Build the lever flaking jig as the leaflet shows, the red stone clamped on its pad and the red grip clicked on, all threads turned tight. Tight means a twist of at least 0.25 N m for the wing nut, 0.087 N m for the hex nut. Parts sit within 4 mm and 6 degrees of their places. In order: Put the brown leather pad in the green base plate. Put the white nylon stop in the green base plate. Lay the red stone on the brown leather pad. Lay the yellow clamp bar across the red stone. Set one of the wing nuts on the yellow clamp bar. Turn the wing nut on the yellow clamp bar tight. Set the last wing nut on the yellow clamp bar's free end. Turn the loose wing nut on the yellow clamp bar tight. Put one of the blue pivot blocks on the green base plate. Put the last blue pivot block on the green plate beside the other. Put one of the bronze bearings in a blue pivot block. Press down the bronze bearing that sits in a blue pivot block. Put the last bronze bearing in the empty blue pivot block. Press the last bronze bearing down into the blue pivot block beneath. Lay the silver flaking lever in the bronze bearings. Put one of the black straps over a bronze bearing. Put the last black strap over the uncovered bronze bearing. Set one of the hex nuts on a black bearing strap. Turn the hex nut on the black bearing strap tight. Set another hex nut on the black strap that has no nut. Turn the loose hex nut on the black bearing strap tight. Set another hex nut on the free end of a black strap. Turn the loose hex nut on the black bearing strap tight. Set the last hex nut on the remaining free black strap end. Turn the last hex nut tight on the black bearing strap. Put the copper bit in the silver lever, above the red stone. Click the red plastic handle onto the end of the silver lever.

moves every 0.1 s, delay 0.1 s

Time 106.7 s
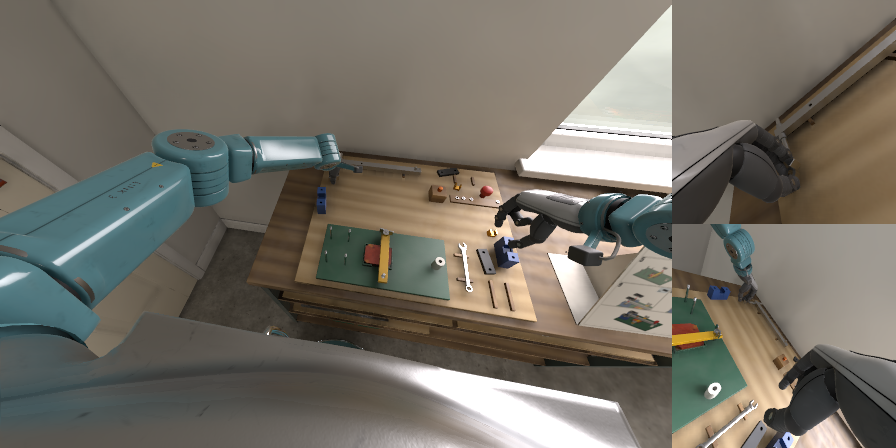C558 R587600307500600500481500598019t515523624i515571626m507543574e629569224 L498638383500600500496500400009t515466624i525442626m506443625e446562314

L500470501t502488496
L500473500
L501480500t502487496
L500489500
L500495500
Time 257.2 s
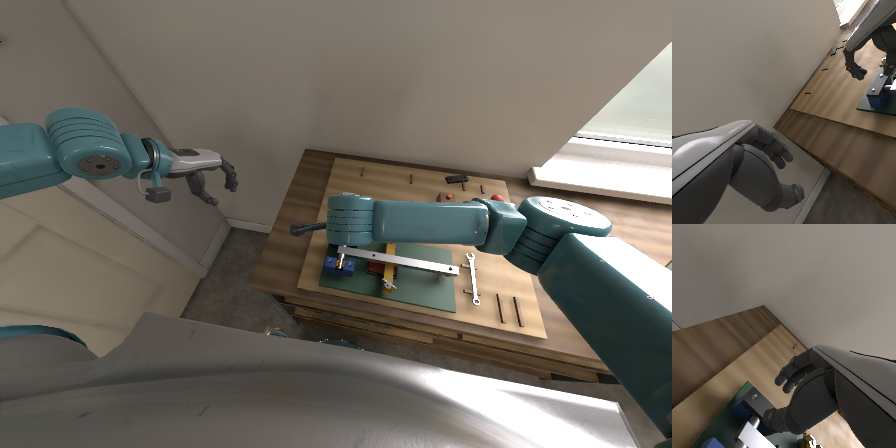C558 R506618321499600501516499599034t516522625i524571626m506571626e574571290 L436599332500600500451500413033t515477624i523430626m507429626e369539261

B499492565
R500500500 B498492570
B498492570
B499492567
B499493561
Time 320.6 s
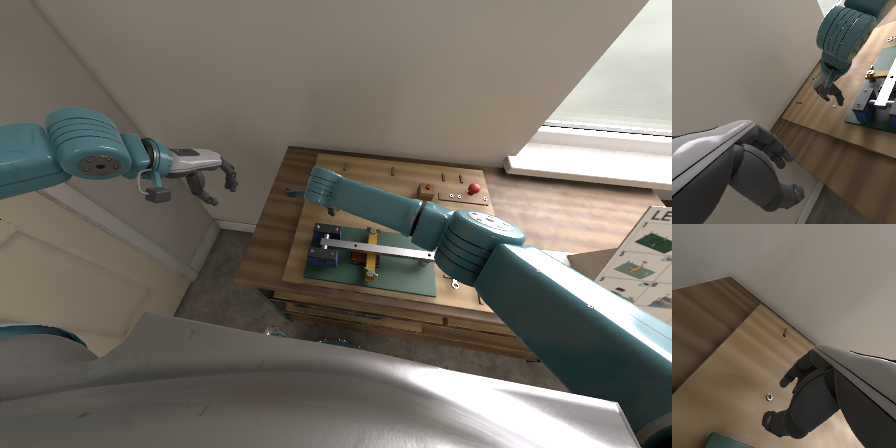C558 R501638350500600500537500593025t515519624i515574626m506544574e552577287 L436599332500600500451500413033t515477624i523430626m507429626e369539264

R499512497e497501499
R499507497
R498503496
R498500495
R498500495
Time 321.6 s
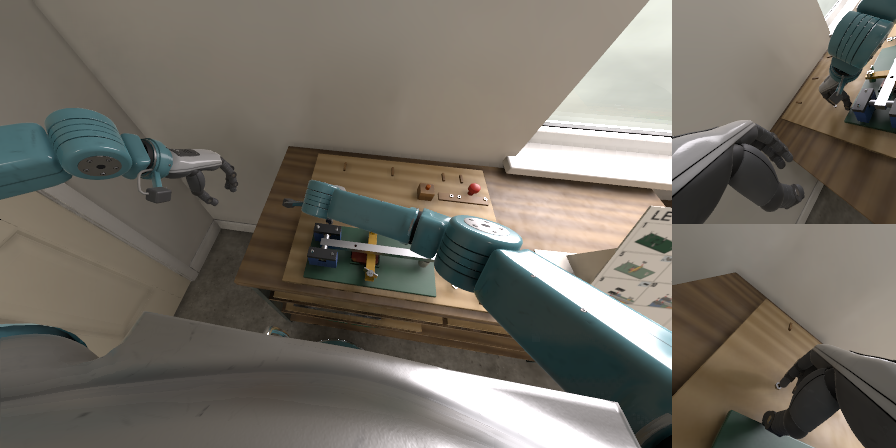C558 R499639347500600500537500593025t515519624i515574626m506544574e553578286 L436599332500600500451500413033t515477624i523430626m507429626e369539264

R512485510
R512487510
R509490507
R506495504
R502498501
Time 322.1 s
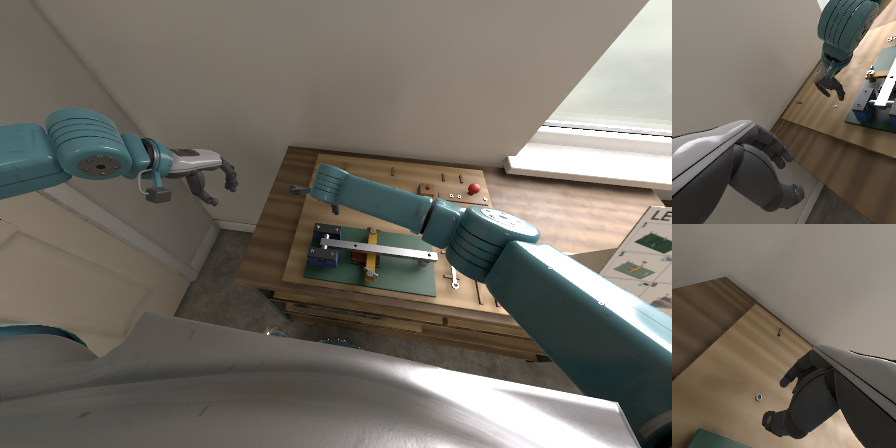C558 R505633351500600500537500593025t515519624i515574626m506544574e557575288 L436599332500600500451500413033t515477624i523430626m507429626e369539264

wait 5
Ri500501500
Rt499493501i499509501
Rt500485502i500518501
Rt500475500i500526498
Rt501477498i501519498
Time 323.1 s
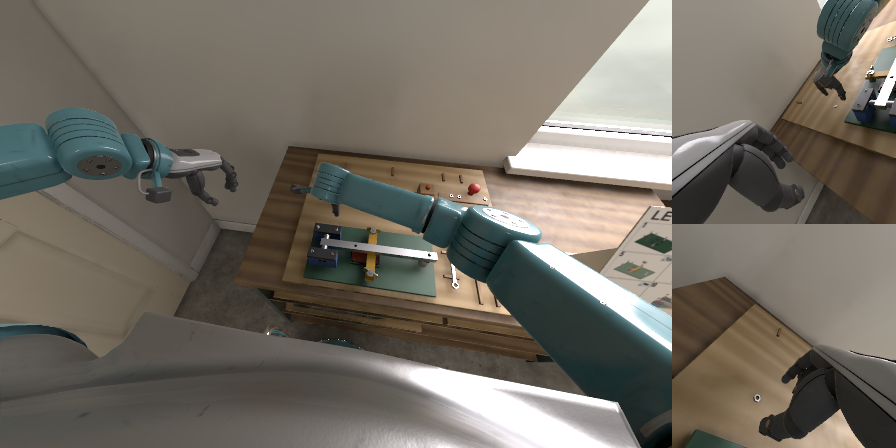C558 R505633351500600500537500593042t515509626i515588627m506544574e557575288 L436599332500600500451500413033t515477624i523430626m507429626e369539264

Rt500484497
Rt500492498i500505499
Ri500503499
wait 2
Rt500508502i500497501
Rt500513501i500492501
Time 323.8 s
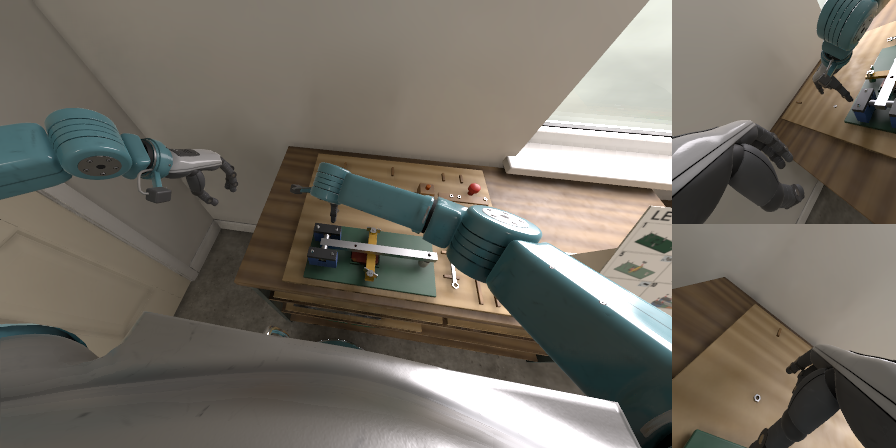C558 R505633351500600500537500593071t515488623i515604624m506544574e557575288 L436599332500600500451500413033t515477624i523430626m507429626e369539264

R500500501500499500500t500515500i500487501
R500501501500498500500t500512495
R501501501500498500500t500510489i500494498
R500501500500498500500t501511484i500493490
R500501500500497500500t500510487i500489482
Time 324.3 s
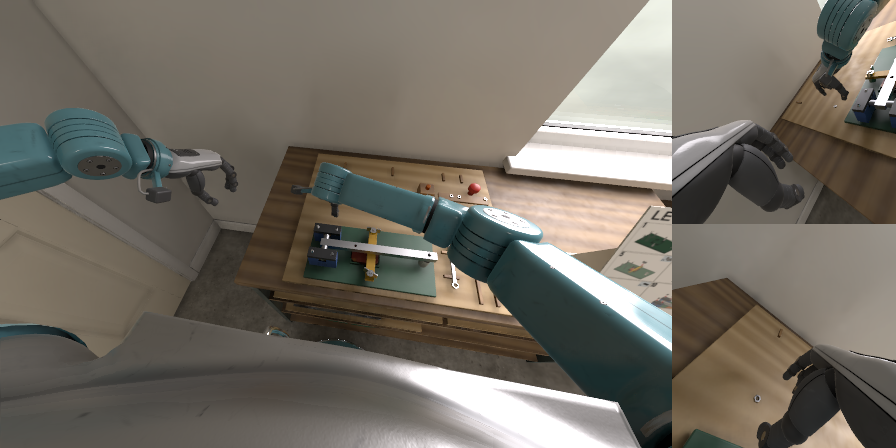C558 R505633351500600500535500594044t516508620i515590626m506544574e557575288 L436599332500600500451500413033t515477624i523430626m507429626e369539264

R501501501500496500500t501512492i501490484
R501501501500496500500t501511497i501491491
R501501502500496500500t501511499i501490498
R500501501500495500500t501508500i502489500
R501501501500494500500i501488500
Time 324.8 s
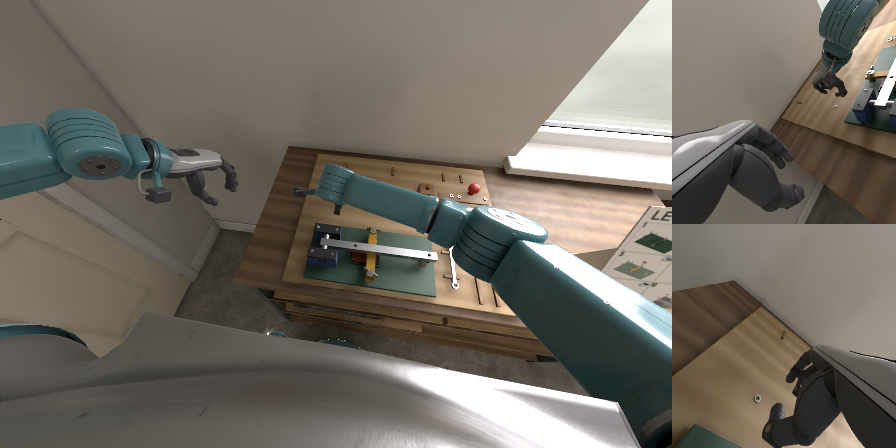C558 R505634352500600500529500596018t517525607i516573608m506544574e559576288 L436599332500600500451500413033t515477624i523430626m507429626e369539264

R501501502500494500500t500503500i500495500
R501501502500494500500t500504500i500495500
R501501502500494500500t499496499i500497499m500500499
R501501502500494500500t500497500i500498500m499500500
R500501502500494500500t500501500m499500500
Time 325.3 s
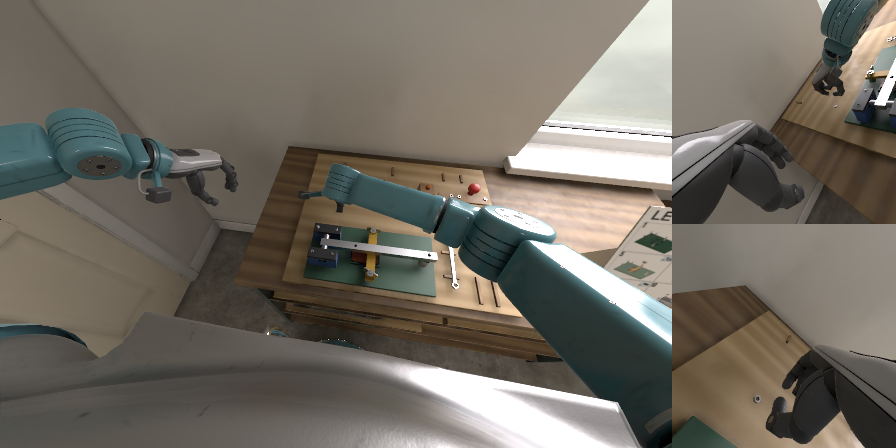C558 R505634353500600500517500598008t517529606i518561608m506543574e562575288 L436599332500600500451500413033t515477624i523430626m507429626e369539264

R500501501500495500500
R501501501500496501500t500502500i500499500
R501501501500496501500t501502499i501497499m501500499
R500501501500497500500t500501500i500500499m501500500
R500501501500497500500t500501500
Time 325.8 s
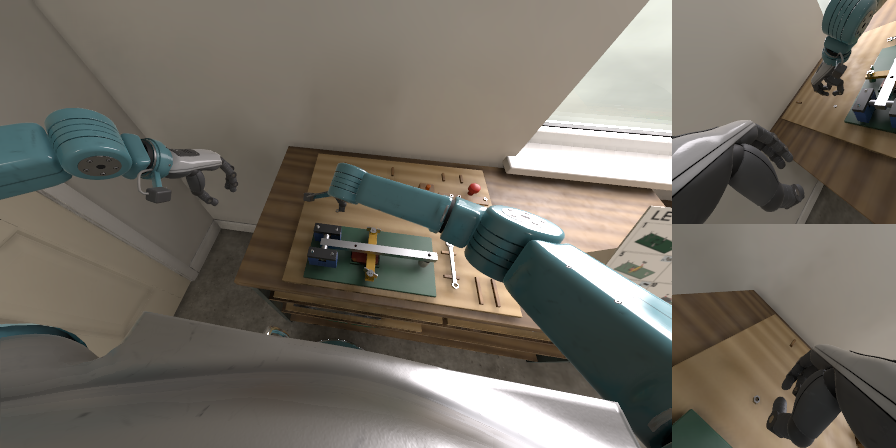C558 R506635353500600500509500600005t518532606i518560608m506543573e564575288 L436599332500600500451500413033t515477624i523430626m507429626e369539264

Ri500501500m500500501
R500500500500498500500
R500500500
hold
hold
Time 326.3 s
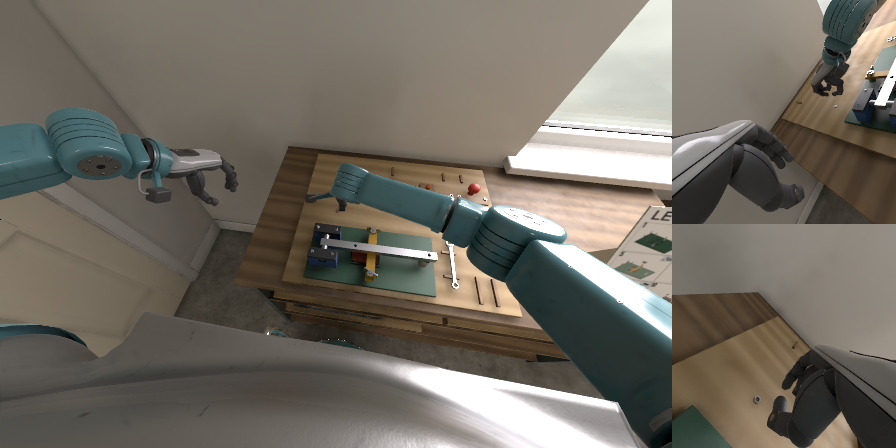C558 R506635353500600500506500600004t517533607i518561607m506543574e565575288 L436599332500600500451500413033t515477624i523430626m507429626e369539264

hold
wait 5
R498506500500499500500e498499501
R495512500500498500500
R492518500500497500500
R491523499500497500500
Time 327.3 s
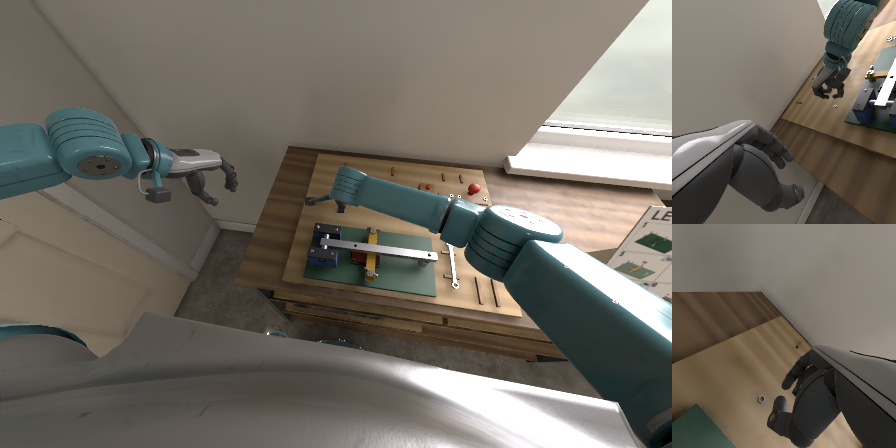C558 R504638353500600500504500600004t517533607i518561607m506543574e564575288 L436599332500600500451500413033t515477624i523430626m507429626e369539264

R494521500500498500500
R498515500
R500508500
hold
hold
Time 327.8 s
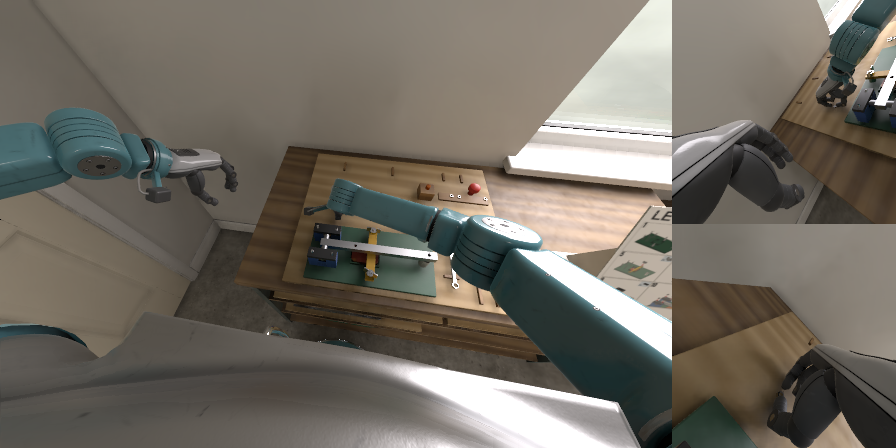C558 R502646353500600500501500600004t517533607i518561607m506543574e559579286 L436599332500600500451500413033t515477624i523430626m507429626e369539264

hold
R500501500
R500503500
R499505500
R499504501
R500500500
Ri499500501
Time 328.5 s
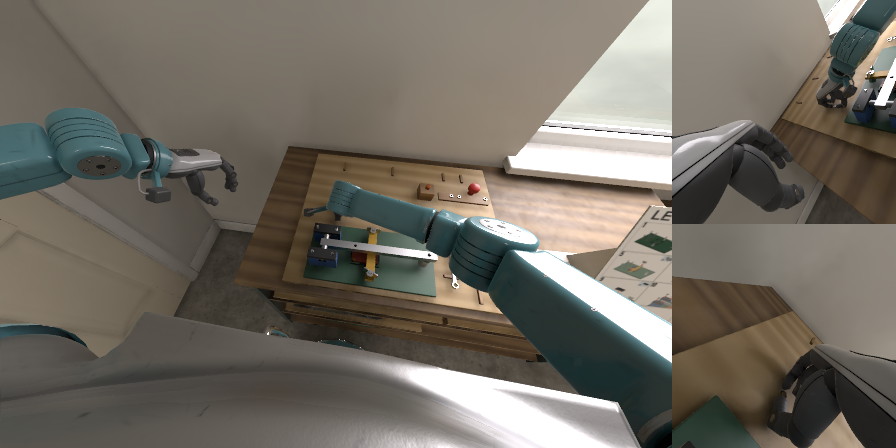C557 R502647354500600500501500600004t517533606i518561607m506543574e558579286 L436599332500600500451500413033t515477624i523430626m507429626e369539265

hold
Ri499501501
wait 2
Rt500502500i500499501
Rt500505500i500495500
hold
Ri501495500
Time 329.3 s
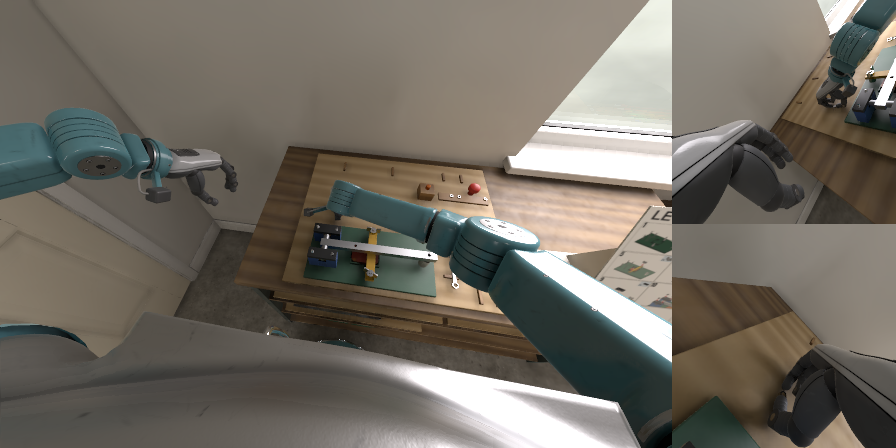C558 R502647353500600500501500600002t517534607i518560608m506543574e559579286 L436599332500600500451500413033t515477624i523430626m507429626e369539264

Rt500498499i500499499
Rt501500498i501497498m500500499
Rt501501498m500500497
Rt501503499
R499501500t500503499i500497499m500500497
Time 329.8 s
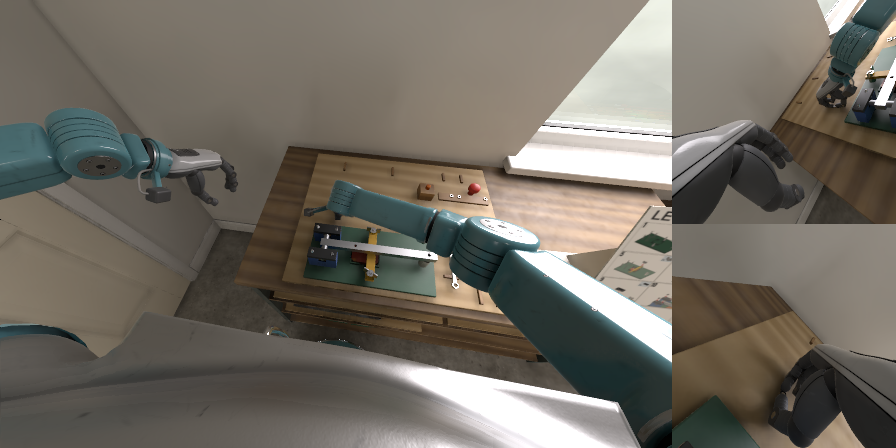C558 R502647353500600500501500600000t518535606i519556607m506543573e559579286 L436599332500600500451500413033t515477624i523430626m507429626e369539264

Rm500500497
R500501500t500503499m500500497
Rt500504499i501496499m500500497
Rt500505498i501495498m500500497
hold
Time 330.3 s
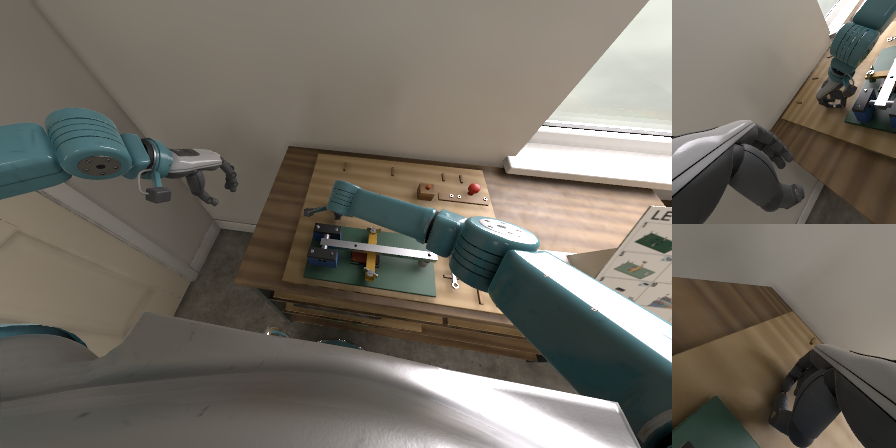C557 R502647353500600500501500600000t518535606i519556608m507543568e559579286 L436599332500600500451500413033t515477624i523430626m507429626e369539264

Rt501506497i501494497m500500497
hold
R500500500
Rm500501498
hold
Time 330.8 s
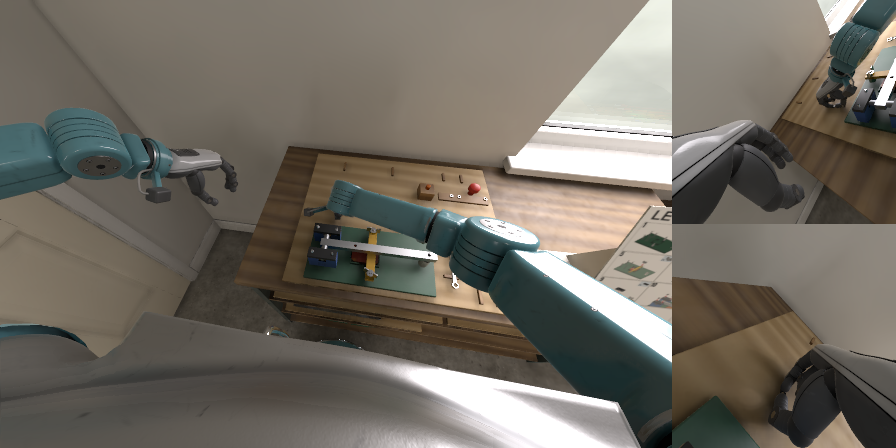C558 R502647353500600500501500600000t518535606i519556608m507543564e559579286 L436599332500600500451500413033t515477624i523430626m507429626e369539264

R500499500
R500496500
R500493500
R500488500
R500480500
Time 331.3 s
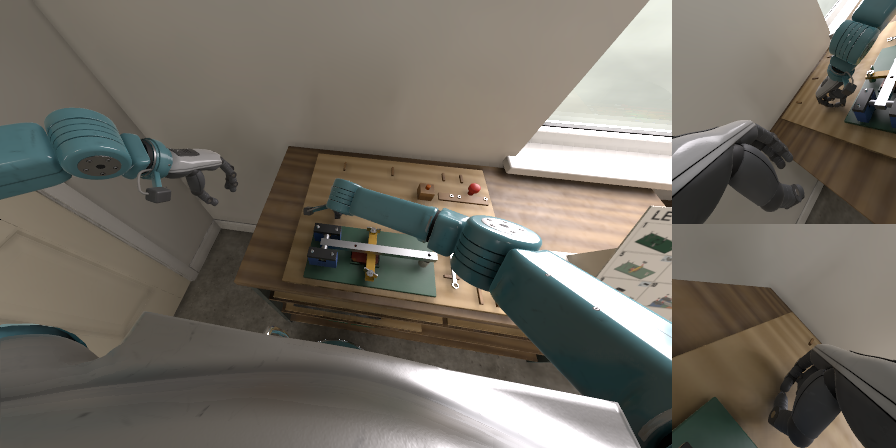C558 R502645353500600500501500600000t518535606i519556608m507544563e560578287 L436599332500600500451500413033t515477624i523430626m507429626e369539264

R500470500
R500460500
R497457495500499500500e512482509
R491462483500497500500
R484474470500495500500
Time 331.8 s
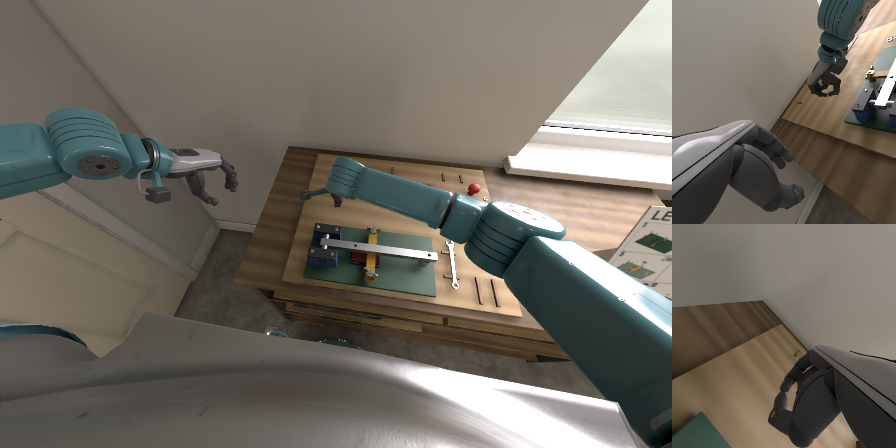C558 R502629353500600500501500600000t518535606i519556608m507544563e564573290 L436599332500600500451500413033t515477624i523430626m507429626e369539264

R480488461499494500500
R478498458499494499500
R479503461500495500500e495507497
R483505469500496500500
R490508481499497500500
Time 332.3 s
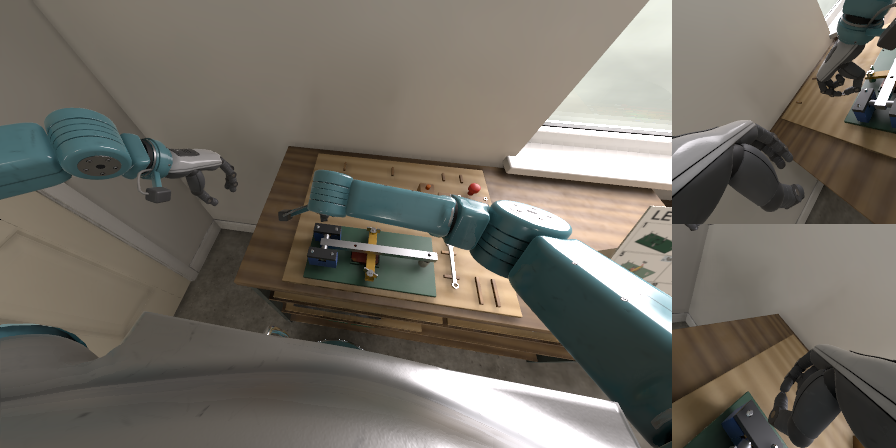C558 R491623332500600501491499600000t518535606i519556608m507544563e565574289 L436599332500600500451500413033t515477624i523430626m507429626e369539264

R495509491
hold
hold
hold
hold
hold
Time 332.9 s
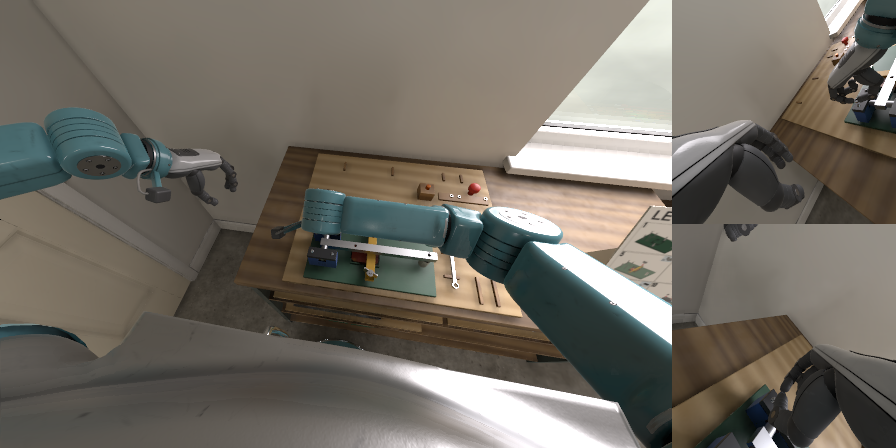C558 R489625328500600500489500599000t518535606i519556608m507544563e564576288 L436599332500600500451500413033t515477624i523430626m507429626e369539264

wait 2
R500501500
R500503500
R500506500
R500506500
R500506500
R500506500
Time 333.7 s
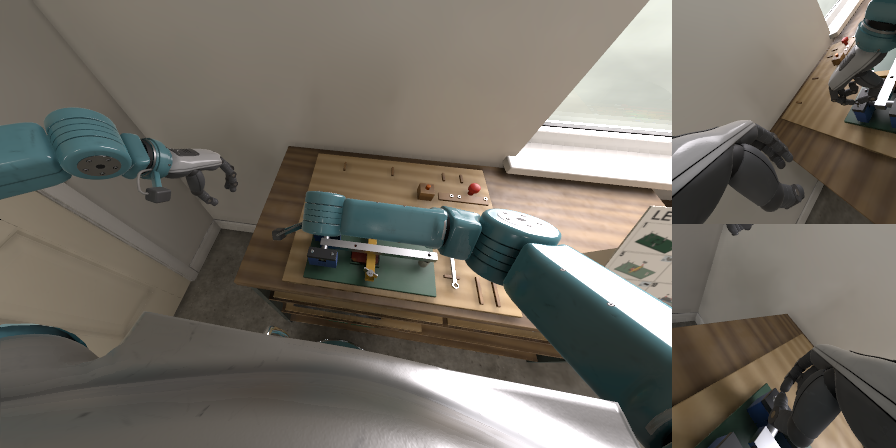C558 R489627328500600500489500599000t518535606i519556608m507544563e564577287 L436599332500600500451500413033t515477624i523430626m507429626e369539264

R500506500
R500506500
hold
R500500500
hold
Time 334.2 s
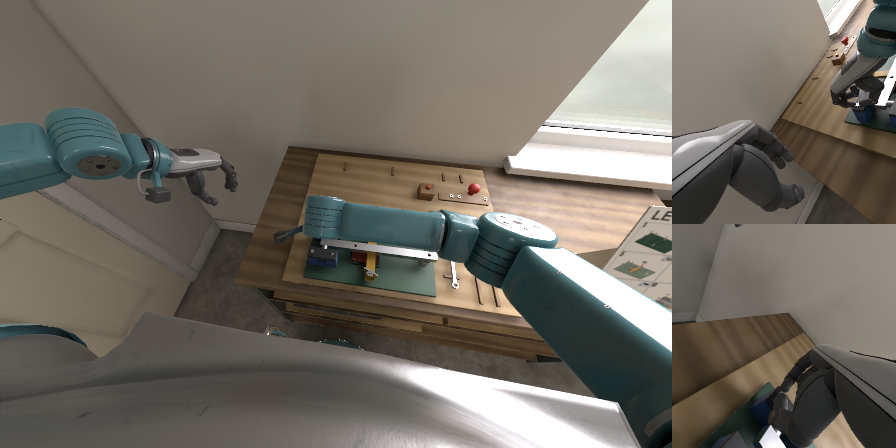C558 R489629328500600500489500599000t518535606i519556608m507544563e564578287 L436599332500600500451500413033t515477624i523430626m507429626e369539264

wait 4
R500500500501507500500
R501500500501515500500
R501501500500519500500
R501501500500520500500
R501501500500520500500
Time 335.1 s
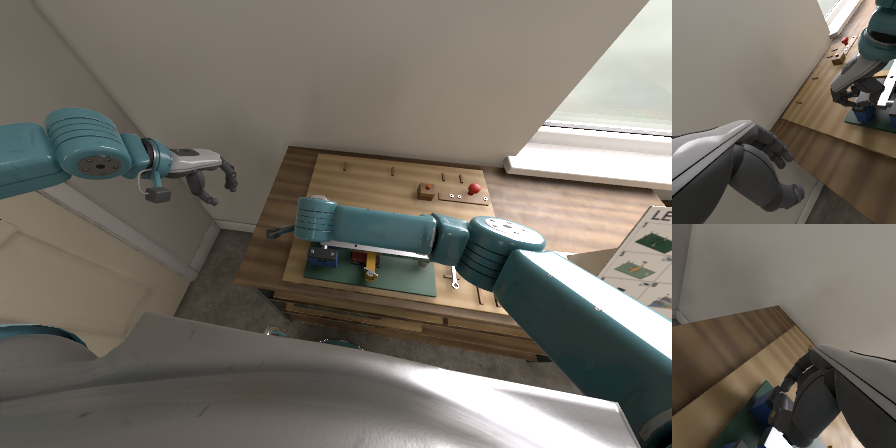C557 R489629329500600500509500600000t518535606i519556608m507544563e558580285 L436599332500600500451500413033t515477624i523430626m507429626e369539264

R501501500500519499500
R501501500500517499500
R501501500500514500500t500506498i501493496m500501500
R501500500500508500500
R500499500500503500500
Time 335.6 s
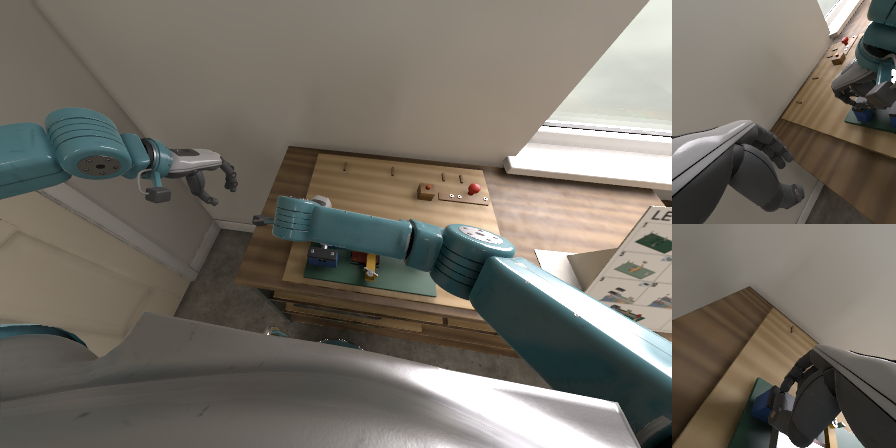C558 R489629328500600500539500592000t518535606i519556608m507545563e550581284 L436599332500600500451500413033t515477624i523430626m507429626e369539264

Re501497502
R500498500
hold
hold
hold
hold
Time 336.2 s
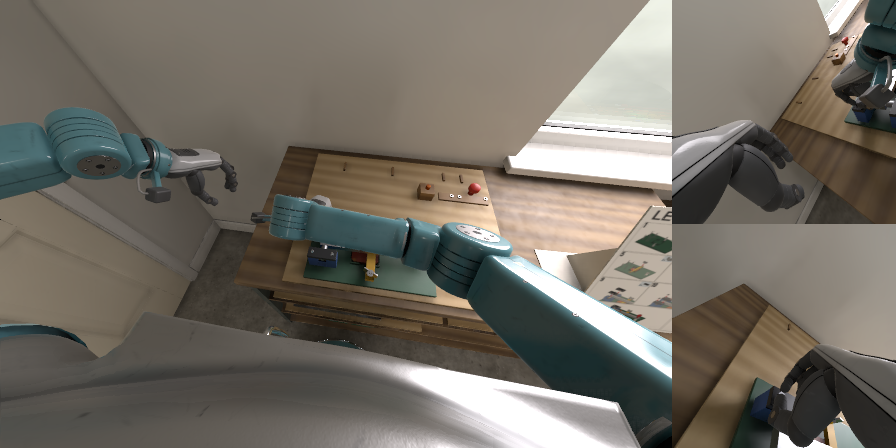C558 R489629328500600500540500592001t518535607i519556608m507545563e550580284 L436599332500600500451500413033t515477624i523430626m507429626e369539264

hold
Rt500503498i501497498
Rt500500499i500500501
Rt500499500i500501500
Rt500498500i499502500
Rt500497500i499505499m500500501
Rm500499505
Rt500499500i500504500m500498507
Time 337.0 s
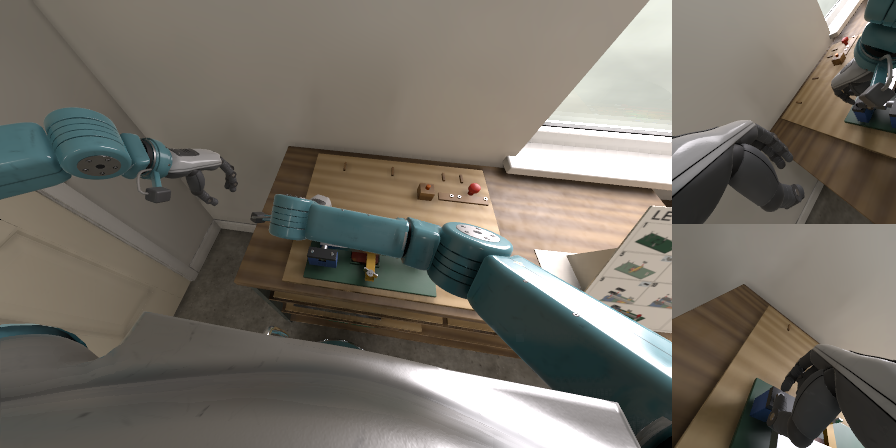C558 R489628328500600500540500592005t518532606i518560607m507545565e550580284 L436599332500600500451500413033t515477624i523430626m507429626e369539264

Rm500498508
Rm500500506
hold
R501500499500498500500m500500502
R502500499500496500500
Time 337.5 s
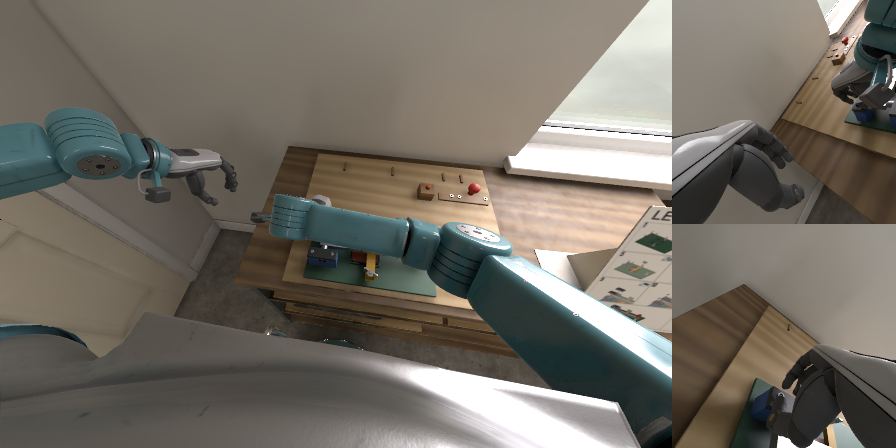C558 R489629328500600500539500592005t518532606i518562608m507544573e550580284 L436599332500600500451500413033t515477624i523430626m507429626e369539264

R503500499500493500500
R505500499500490500500
R505501498500488500500
R506501498500487500500
R504501499500489500500
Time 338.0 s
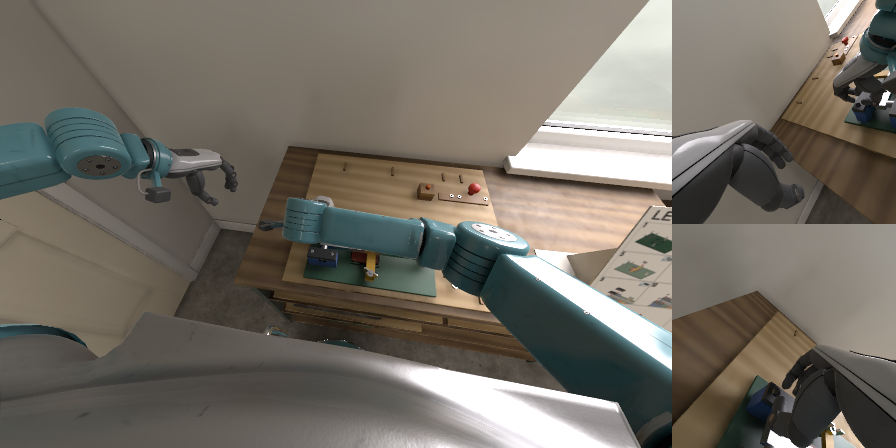C558 R492629327500600500521499598005t518532606i518562608m507543574e558581285 L436599332500600500451500413033t515477624i523430626m507429626e369539264

R503500500499493500500
R501500500499496500500
hold
hold
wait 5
R502501503500501501500
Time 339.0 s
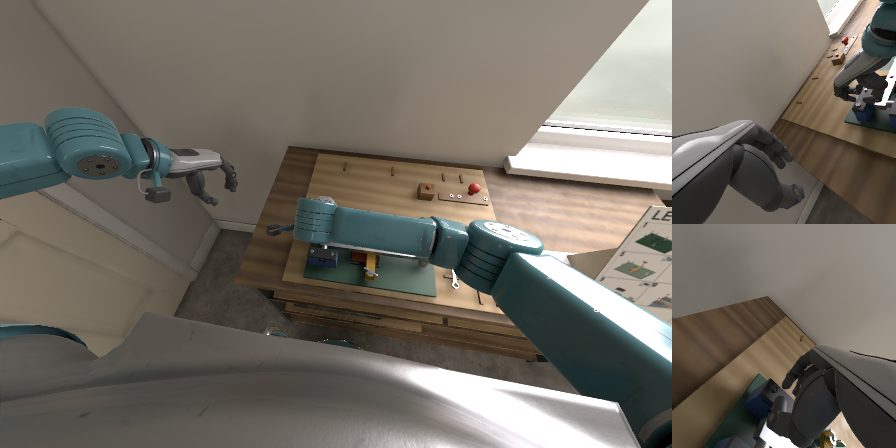C558 R492629327500600500514500599005t518532606i518562608m507543574e560580285 L436599332500600500451500413033t515477624i523430626m507429626e369539264

R501501507
R491501507
R479500504
R480500495501500500500e483497501
R491500489
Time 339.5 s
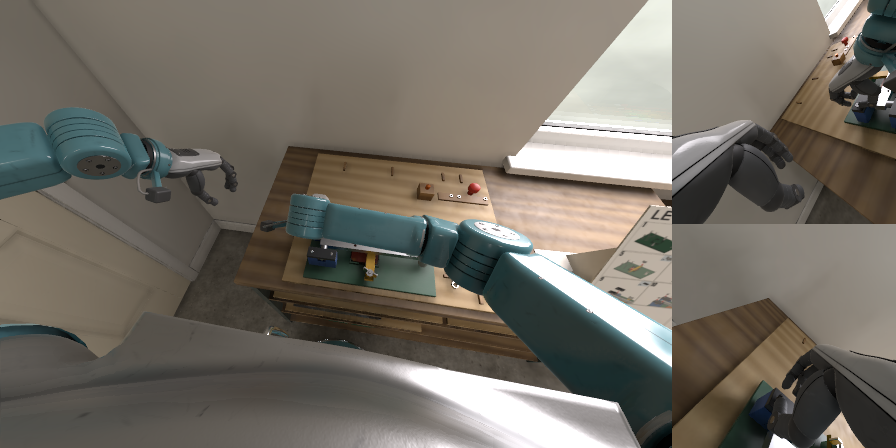C557 R487629330499600500515500599006t517532607i518562608m507543574e556580285 L436599332500600500451500413033t515477624i523430626m507429626e369539265

R510500488
R523501493
R522502504
R509501511i500497499
R490500512
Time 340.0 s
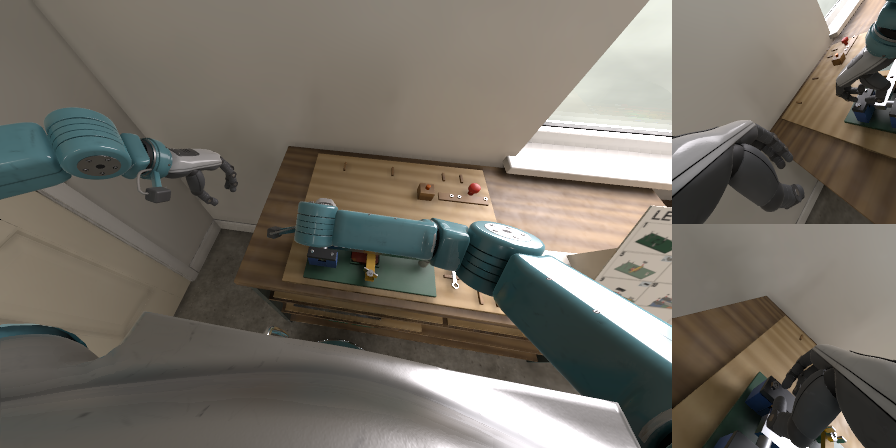C557 R493629328499600500515500599006t518532607i518562608m507543574e561580285 L436599332500600500451500413033t515477624i523430626m507429626e369539264

R477500507
R481499496
R493500488
R510500487e513502499
R522500494e523500501
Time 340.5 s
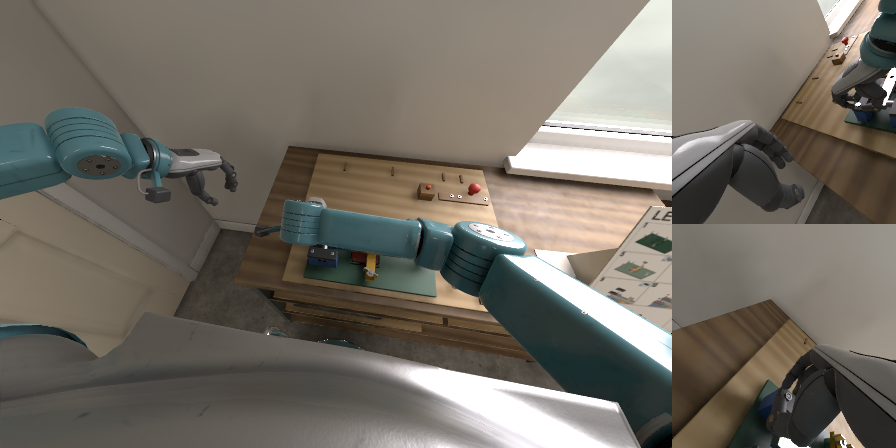C558 R487629326499600500515500599005t518532607i518561608m507543574e555581285 L436599332500600500451500413033t515477624i523430626m507429626e369539264

R523501505
R516502511
R492500512
R477500507
R480500496
